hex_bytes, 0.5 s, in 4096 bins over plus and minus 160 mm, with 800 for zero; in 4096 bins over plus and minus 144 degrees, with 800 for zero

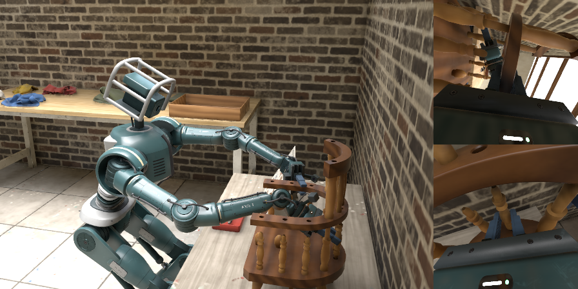R 371 683 1119, 82 48 -33, -37 0 -93, 21. L 293 592 1284, 5 -2 -100, -1 -100 2, 20. Base. Camera 965, 0 32 95, 100 0 0

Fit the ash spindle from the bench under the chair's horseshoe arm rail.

78480083E800800800FFF7FB75E8027FC801802FDA800800800
